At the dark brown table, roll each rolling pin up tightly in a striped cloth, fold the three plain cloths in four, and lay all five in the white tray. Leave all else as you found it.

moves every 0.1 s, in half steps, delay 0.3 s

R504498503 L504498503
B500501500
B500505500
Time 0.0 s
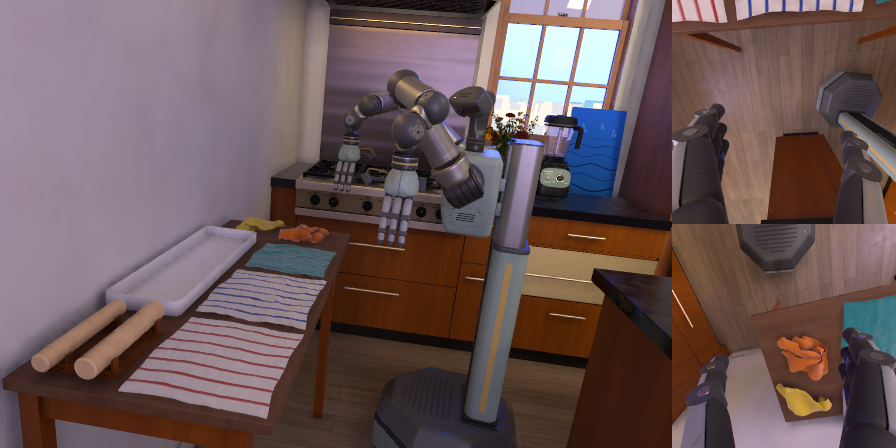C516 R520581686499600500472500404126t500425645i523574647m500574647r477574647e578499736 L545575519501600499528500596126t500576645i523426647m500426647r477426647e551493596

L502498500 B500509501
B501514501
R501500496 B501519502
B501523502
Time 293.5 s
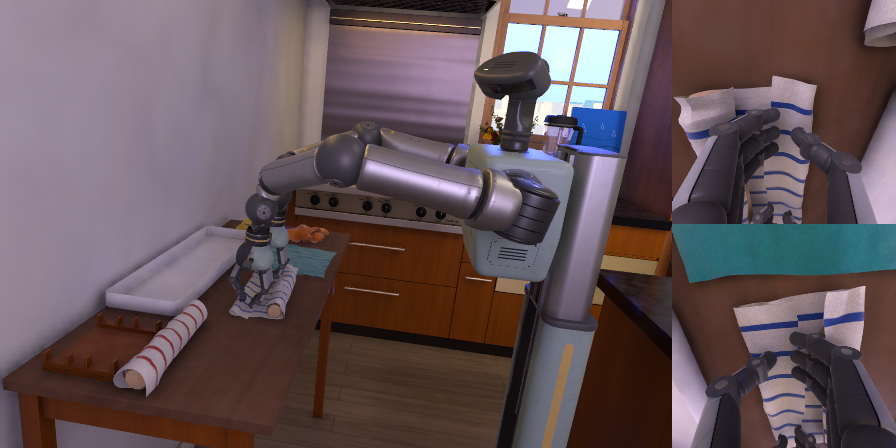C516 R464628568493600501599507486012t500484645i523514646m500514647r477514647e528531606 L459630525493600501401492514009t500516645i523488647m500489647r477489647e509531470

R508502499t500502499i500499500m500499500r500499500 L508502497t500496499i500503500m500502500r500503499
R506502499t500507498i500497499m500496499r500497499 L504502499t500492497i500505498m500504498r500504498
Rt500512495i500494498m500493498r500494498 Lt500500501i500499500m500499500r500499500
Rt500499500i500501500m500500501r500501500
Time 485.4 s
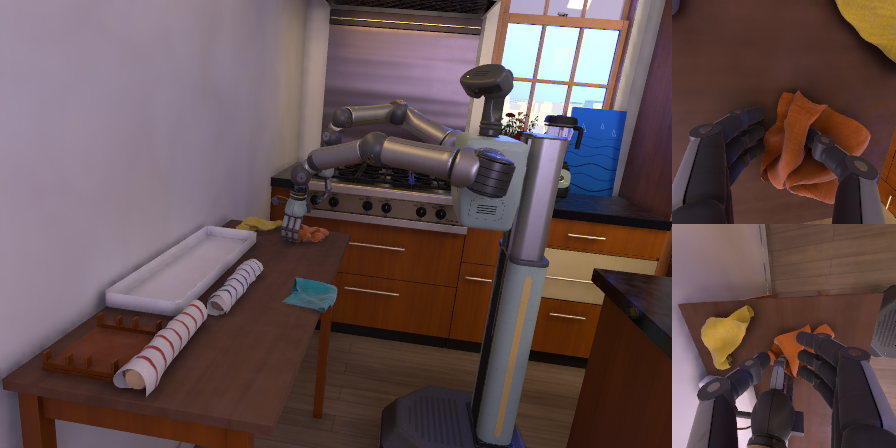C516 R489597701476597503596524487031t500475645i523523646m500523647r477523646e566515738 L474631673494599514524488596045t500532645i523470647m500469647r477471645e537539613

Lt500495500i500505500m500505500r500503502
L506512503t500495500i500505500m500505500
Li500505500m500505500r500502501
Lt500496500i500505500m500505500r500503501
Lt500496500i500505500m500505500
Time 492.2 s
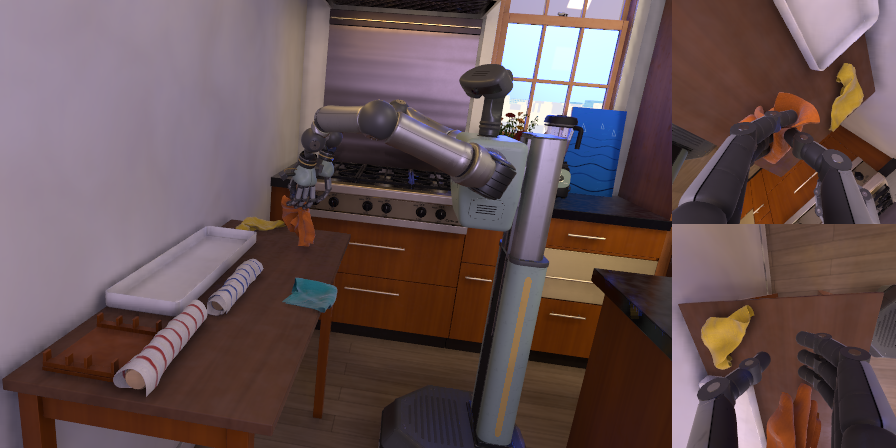C516 R488597701476597503596524487031t500475645i523523646m500523647r477523646e566515739 L476593639480593530441464572000t500508645i523505644m500492649r477477645e531515555

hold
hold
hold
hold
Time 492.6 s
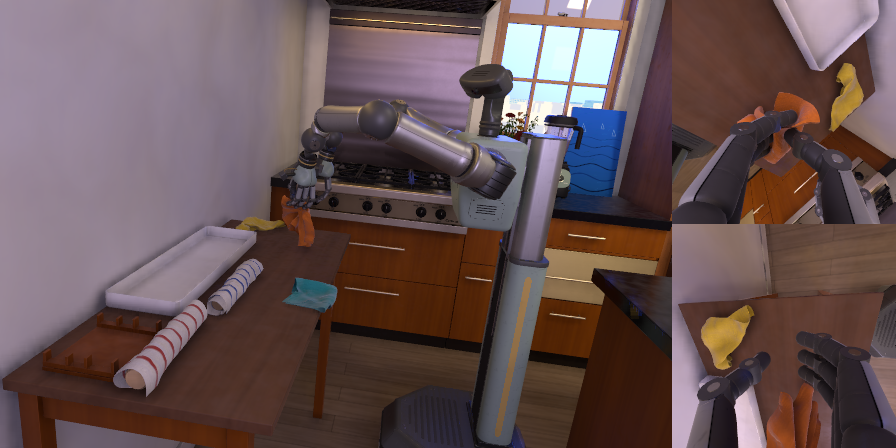C516 R488597701476597503596524487031t500475645i523523646m500523647r477523646e566515739 L476593639480593530441464572000t500508645i523505644m500492649r477477645e531515555

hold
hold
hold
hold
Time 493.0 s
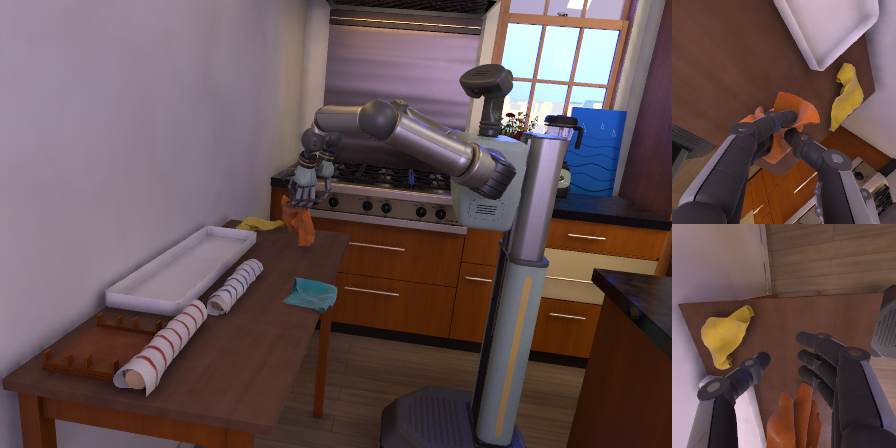C516 R488597701476597503596524487031t500475645i523523646m500523647r477523646e566515739 L476593639480593530441464572000t500508645i523505644m500492649r477477645e531515555

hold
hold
R515500478497510506500t500502500i500498500m500498500r500498500
R526504457496522512500i500499500m500499500r500499500
R531506450496526514500t500506498i500497499m500497499r500497499
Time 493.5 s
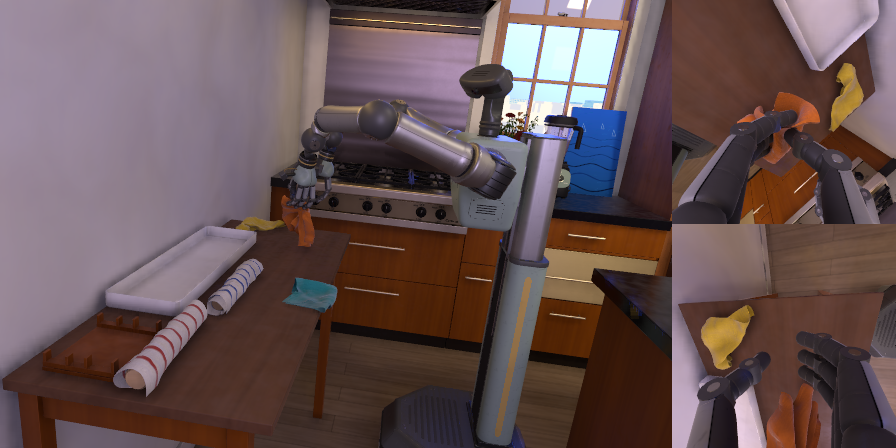C516 R488597701476597503596524487031t500475645i523523646m500523647r477523646e566515739 L476593639480593530441464572000t500508645i523505644m500492649r477477645e531515555

R529506447494526513500t500500501i500501500m500500501r500501500
R527506449494526515500t500504499i500498500m500498500r500498500
R527506451492526515500t500499501i500500501m500500501r500500501
R525506451492526513500m500499500
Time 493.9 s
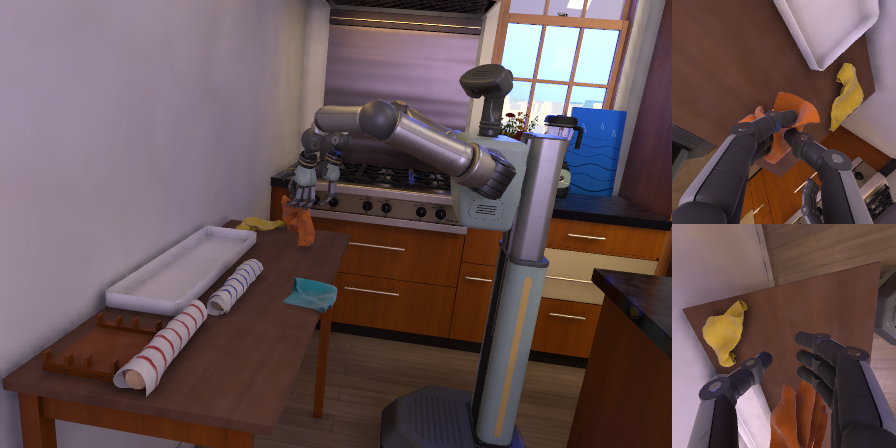C516 R494599691468594504589532469026t500478644i523521646m500522646r477522646e567516740 L476593639480593530441464572000t500508645i523505644m500492649r477477645e531515555

R523506451492526513500
R521506452490526513500e481496473
R521506452488526515500r500499500e484486470
R519506452488526515500e481480461
